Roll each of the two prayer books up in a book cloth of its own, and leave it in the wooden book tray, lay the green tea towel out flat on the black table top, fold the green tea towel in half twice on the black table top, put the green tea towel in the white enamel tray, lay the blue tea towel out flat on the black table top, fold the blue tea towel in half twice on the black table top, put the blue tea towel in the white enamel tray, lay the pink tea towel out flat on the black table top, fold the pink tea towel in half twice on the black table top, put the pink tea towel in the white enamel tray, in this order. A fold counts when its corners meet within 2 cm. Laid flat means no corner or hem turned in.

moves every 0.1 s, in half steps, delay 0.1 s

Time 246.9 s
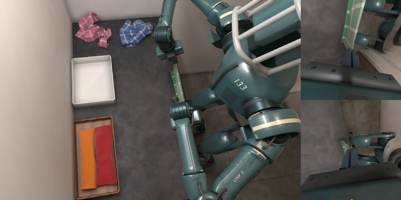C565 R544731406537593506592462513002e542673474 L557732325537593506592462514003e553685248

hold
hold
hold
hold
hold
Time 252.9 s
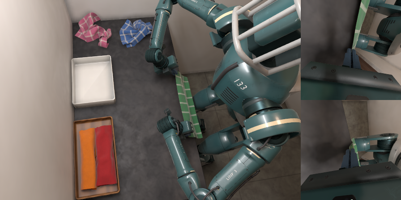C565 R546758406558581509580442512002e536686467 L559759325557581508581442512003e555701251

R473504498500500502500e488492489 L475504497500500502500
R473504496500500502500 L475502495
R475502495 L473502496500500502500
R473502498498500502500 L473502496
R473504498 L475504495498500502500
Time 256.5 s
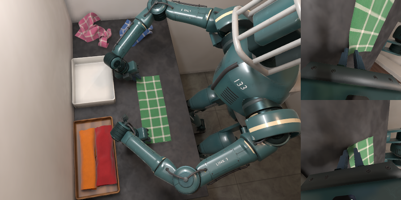C565 R500761399551586507585448513019e521687444 L513762318551586508585448512020e542698268

R490492497500500502500 L490492497500500500500
R486488498 L487490496500500502500
R484486498 L485488496
R486486498500502502500 L485486496498500502500
R490486497498500502504 L489486495498500502504
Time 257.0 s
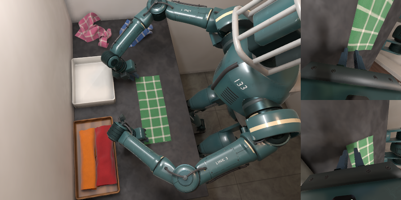C565 R496757398550586507585449512019e520685443 L509759317550586507585449513020e541696269

R496486499499498504500 L495484495501500504500
R499488496497496505500 L501484494501500506504
R501486494495492505500 L503484490501498510500
R503484492493488507500 L502484486504498512500
R506484487491484509500 L504482483504498512500
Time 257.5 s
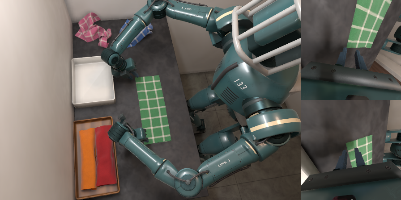C565 R496753396544589507587455521023e520683445 L509754314543590509589456513026e543693263

R506486485489480510503 L504482485504498514505
R506486483487478510500 L504480483504500516500e521480461
R507486481487476510500 L506480483504498516500
R509486481487474510500 L506482483504498516500
R509488479487472510500 L506484483504498516503
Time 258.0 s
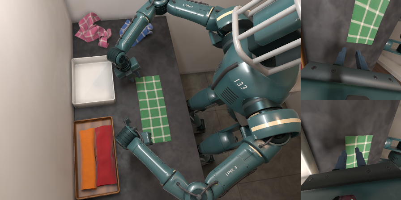C565 R498750392535593505584466543026e522681448 L511750310531594513594468513031e549689253

R509490479487472512500 L504484483504498516500
R511490478489472512503 L504484485504498514500
R509494479491474509500 L504486487504500512500
R509496481491474507500e497490496 L503488492503500510500
R511498478491474507500 L503490494503500506500
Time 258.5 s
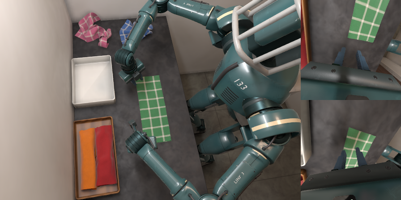C565 R501747386524597503571480568029e522679449 L512745307518597517597480513034e556687246

R513500478493474509503 L503490494503498504503
R515502476493474509500 L503492495503500504500
R517502474493472507500 L503492495503500504500
R518502471493470507500 L503492495503500504500
R520504469493470509500 L502492498503498504500
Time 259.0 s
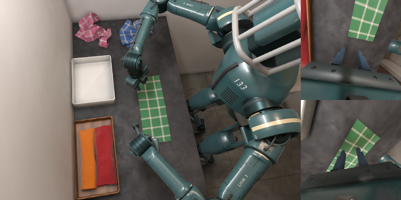C565 R505748379516599502554489584032e521679447 L513743305515597519598483513037e559686243

R520504471493470509500 L502494498503498506500
R520504471495470507503 L503494495
R520504471495470507500 L503494495503500504500
R518506471497470506500 L501492496503500504500
R519506475497472506500 L504492497503500504500
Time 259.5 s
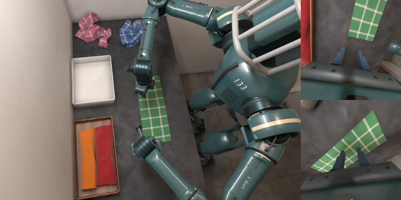C565 R510749372508600501528497596035e519680443 L513741304511597521598486514037e561686240

R517506475497474506500 L504494497
R515506478497478505500 L502494498502500502500
R513506480499480504500e494498485 L502494498503500504503
R512508484499482504500e494494485 L502496498
R512508486498482502500e496502488 L502496498502500502500
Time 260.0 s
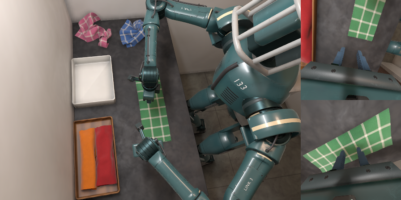C565 R514751366503600500508499600035e518680438 L514740304508597523598489513040e563685239

R510510486498482502500e496504488 L502494498502500502500
R510514486500484502500e496508486 L502494500
R511516488500486502500e496508486 L504498497500498502500
R509516489498486502503 L502496498
R507516491500488502500 L502496498502500502500
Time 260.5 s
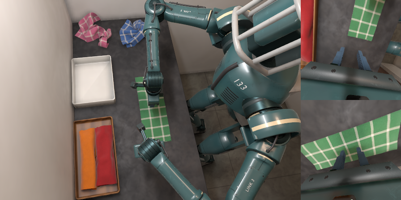C565 R517755362501600500493500600036e517682435 L515739303506597524598490514040e565685237

R507514491500490500500
R505512493500490500500 L502500500
R503508495 L502498500500500502500
R502504498500496500500
hold
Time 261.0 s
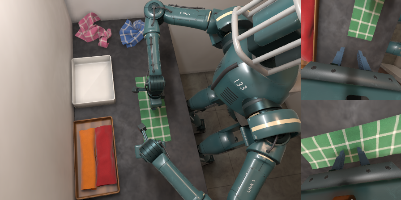C565 R518757361501600500485500599038e516683433 L515738303505597525599491514040e566685237

hold
R500504500
R500508498498502502500
R500512498
R502514500
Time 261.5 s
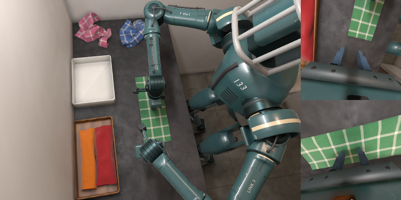C565 R518759361500600499486500599038e517684433 L515738303505597525599491514040e566685237

R502516500
R500514498
R500512498
R500510500
hold
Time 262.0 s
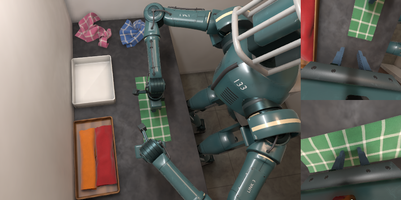C565 R518763360500600500486500599038e517686432 L515738303505597525599491514040e566685237

hold
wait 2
R500504500
R500506500
R502508500
R500508500
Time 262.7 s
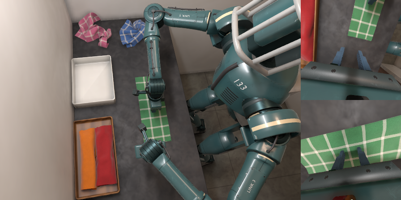C565 R519764360500600499486500599038e517687432 L515738303505597525599491514040e566685237

R500506500500500500497
R500508500500500500509
hold
hold
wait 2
R500508500500500500495
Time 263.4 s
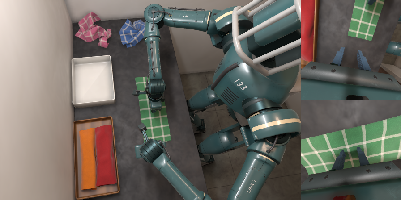C565 R518764360500600499486501599037e517687432 L515738303505597525599491514040e566685237

R500506500
hold
hold
R500506502500500500495
hold
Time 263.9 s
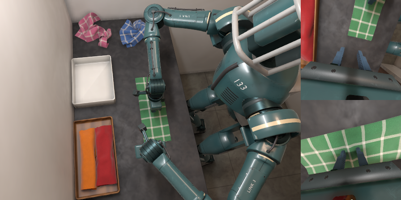C565 R518764360499600499486501599028e517687432 L515738303505597525599491514040e566685237

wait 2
R500508502500500500494
hold
R500506502
hold
R500506500502500498494
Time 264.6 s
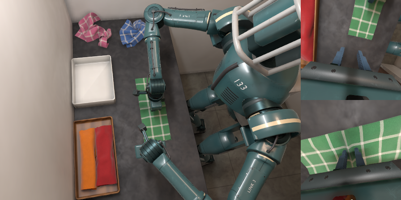C565 R518764360499600499485501599023e517687432 L515738303505597525599491514040e566685237

hold
R500506500500500500500
hold
R500508502500500500495
hold
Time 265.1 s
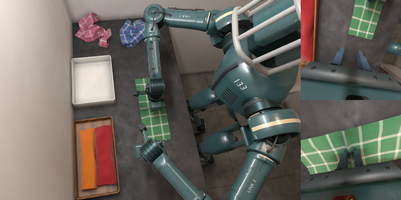C565 R518764360499600499485500599014e517687432 L515738303505597525599491514040e566685237

R500506502
hold
R500506502500500500493
R500506502500500500493
hold
R500508502
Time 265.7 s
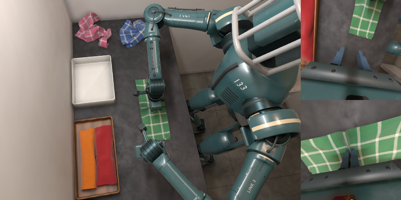C565 R518764360499600499485501599004e517687432 L515738303505597525599491514040e566685237

hold
hold
R500506502
hold
hold
hold
R500508502
hold
hold
R500506502
hold
hold
hold
R500508502
hold
hold
R500506502
hold
hold
hold
R500508502
hold
hold
R500506502
hold
hold
R500508502
hold
hold
R500506502
hold
hold
hold
R500508502
hold
hold
R500506502
hold
hold
hold
R500508502
hold
hold
hold
R500506502
hold
hold
hold
R500508502
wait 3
R500506502
R500506502502500498500
hold
R500504502
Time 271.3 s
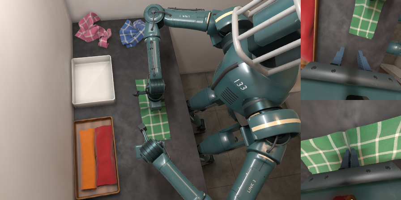C565 R518764360500600500485500599004e517688432 L515738303505597525599491514040e566685237

hold
R500502502
hold
R500500502502500500495
R500496500
R500492500
R500486500
R500484500
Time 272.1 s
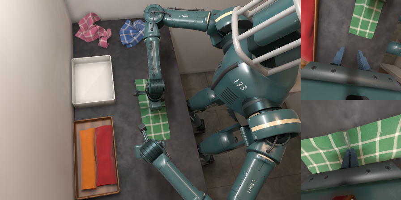C565 R519763360500600501485499599002e517687432 L515738303505597525599491514040e566685237

R500482500
R500482500
R500482500
R500484500
R500486500
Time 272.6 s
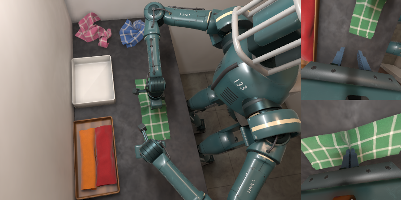C565 R519757360500600501485500599002e516684432 L515738303505597525599491514040e566685237

R500490500
hold
hold
hold
R498504500
R498510500
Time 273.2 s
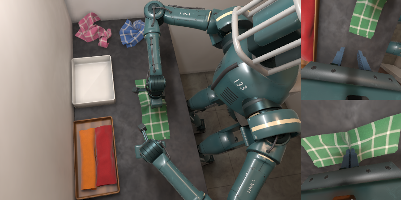C565 R518756360500600501485499599002e516684433 L515738303505597525599491514040e566685237

R500514500
R500516498498500500500
R500516498
R500516500
R500516500
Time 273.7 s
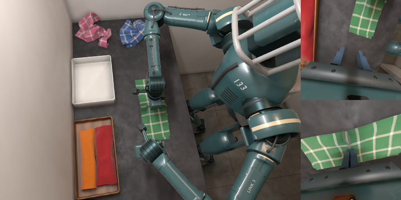C565 R518760360500600500485500599002e517686432 L515738303505597525599491514040e566685237

R500516500498500500500
R500512500
R500508500
hold
R500502498
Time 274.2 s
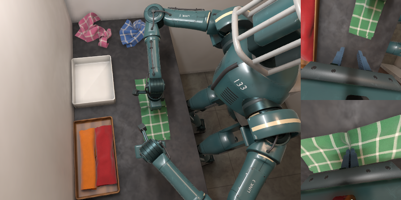C565 R518763360500600499485501599002e517688433 L515738303505597525599491514040e566685237

hold
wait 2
R500502500
hold
R500504500
R500504500500500500512
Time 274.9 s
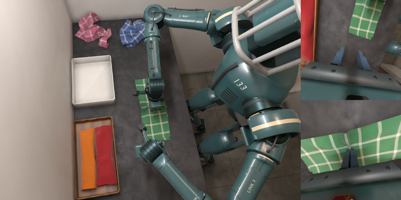C565 R518764360500600499485501599002e517688432 L515738303505597525599491514040e566685237

hold
hold
hold
R500500502500500500505
hold
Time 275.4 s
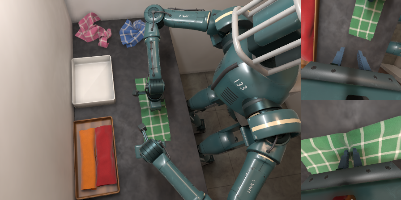C565 R518764360500600499485501599017e517688432 L515738303505597525599491514040e566685237

R500502500500500500505
hold
R500502500500500500506
hold
R500504500500500500505
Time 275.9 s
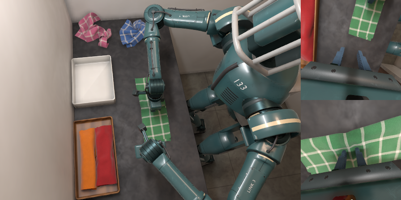C565 R518764360500600499485501599029e517688432 L515738303505597525599491514040e566685237

hold
R500502500500500500504
hold
R500504502
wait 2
R500498502 L497502506500496498500
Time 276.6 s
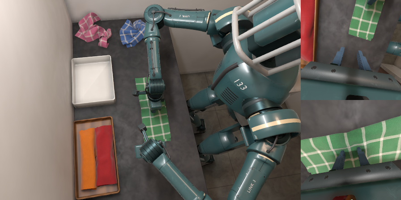C565 R518764360500600499485501599037e517688432 L515738303505597525599491514040e566685237

R502492502 L495502511497490496500
R502484500500500502500 L494504515497486496500
R502478500501500504500 L492504517497484496500
R502480500 L491504519497482496500
R502484500501502504500 L489504524495480497500
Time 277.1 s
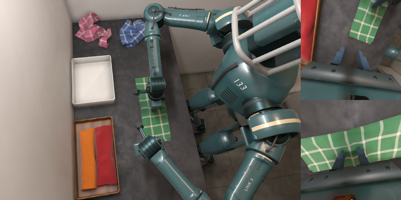C565 R519760360498600499485500599037e517686433 L513739307505597524596489525040e562685240

R506488501501500504500 L489504526495480497500
R510492501501500504500 L489504526495478495500
R512492502499500506500 L489504526495476495500
R517492504499500508500 L490506528495476497500
R521494505499500510500 L490506530495476497500
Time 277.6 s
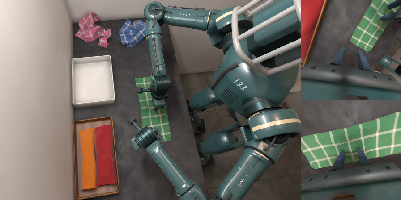C565 R522757361492600499486500599037e517685433 L510740314505598520587486547040e556686245

R525494505498500512500 L490506530495476497500e477496523
R527494504498500512500 L492506529495476497500e477492523
R527494504497500510500 L494506529495476497500e479496523
R529494504499500510500 L496508531495476497500
R529494504499500510500 L496506533495474497500
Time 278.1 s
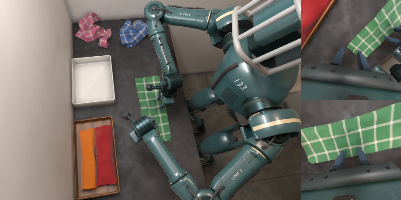C565 R528756362482598497486500599037e517685433 L508742322505599517575486564040e549685252

R527496504499500510500 L497508537494474497500
R523498503497500510503 L497508539494472499500
R521498503499500508500e496500488 L498508543494472499500
R519498504499500506500e496494488 L498510543494472499500
R512498502499500506500e498498488 L498510545494470499500
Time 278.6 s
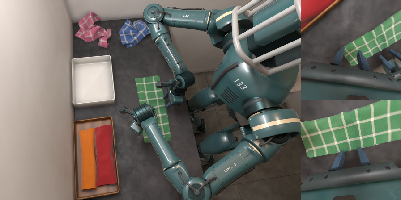C565 R535755363474596496486500599040e516685430 L507744332503599512556489582040e543686262

R508498501e499502494 L498510547494470501500
L498510547494470501500
R500500500 L500510542494470501500
L499510540496472501500
L499512540496474501503
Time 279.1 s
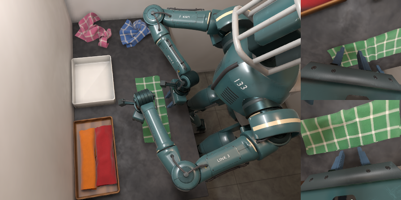C565 R536754363472596496486500599040e516685429 L507747345501600506528494596040e537687273

L501512536496474501500
L500512532496476501500
L502510526496480501500
L501512522498482500500
L501512520500484500500
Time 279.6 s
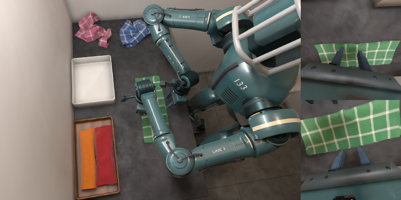C565 R536755363472596496486500599040e516685429 L507750353500600502509498600043e534689282

L500514516500484500500
L502516514498486500500
L502516514498486500500
L502516512500486500500
L501516510500488500500
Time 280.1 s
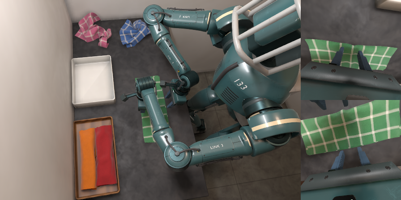C565 R536755363472596496486500599040e516685429 L507754357500600501495499600043e534691287

L501516510500490500500
L501514510500490500500
L501512506498492500500
L501508504498496500500
L500504502500498500500
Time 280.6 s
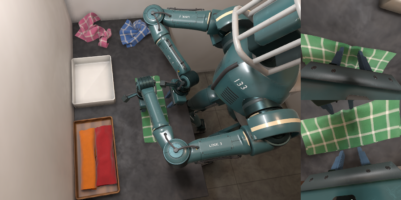C565 R536755363472596496486500599040e516685429 L508758359500600500486500599043e534693289

hold
hold
hold
L500504500
L500510500
L500514500
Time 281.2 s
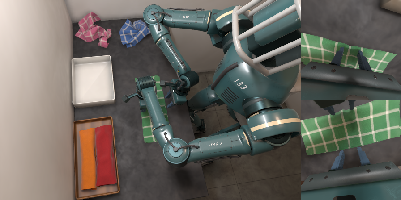C565 R536755363472596496486500599040e516685429 L508759360500600500485500599043e534694289

L500516500
L500518500500500498500
L500516500
L500514500
L500510500
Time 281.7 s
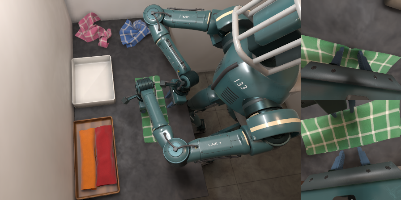C565 R536755363472596496486500599040e516685429 L508763360501600500485500599043e534696290

hold
hold
hold
L500502500
L500506500
L500508500
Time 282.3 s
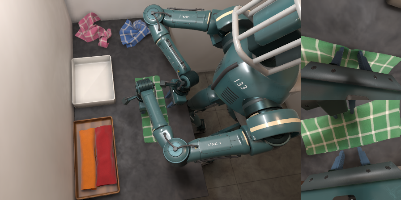C565 R536755363472596496486500599040e516685429 L508765360500600500485500599043e535697290

L500508500
L500508500
L500508500
L500510500
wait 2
L500508500500500500496
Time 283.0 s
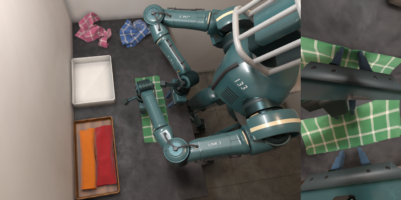C565 R536755363472596496486500599040e516685429 L508765360500600500485500599042e535697290

hold
hold
L500506498
L500506498500500500494
hold
L502508498
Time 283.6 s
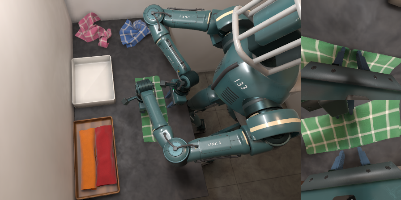C565 R536755363472596496486500599040e516685429 L507765360500600501485500599034e535697290

hold
L502508498500500500494
hold
L500508500
hold
L502508500498500500495
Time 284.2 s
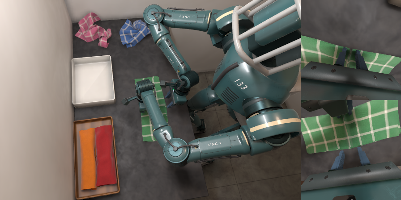C565 R536754363472596496486500599040e516685429 L507765360500600501485499599028e535697290

hold
hold
hold
L500508498500500498495
hold
L502508498500500500500
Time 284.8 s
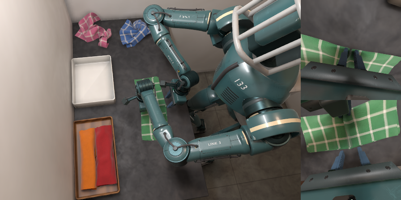C565 R536754363472596496486500599040e516685429 L507765360500600500485500599019e535697291

hold
L502508498500500500494
hold
hold
hold
L500508498500500500493
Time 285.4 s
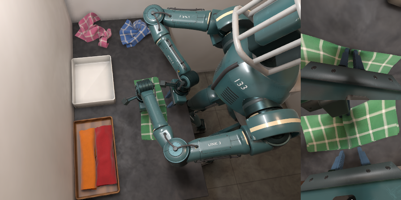C565 R536754363472596496486500599040e516685429 L508765360500600501485499599014e535697290

L500508498500500500493
hold
hold
hold
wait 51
L502506498498498500500
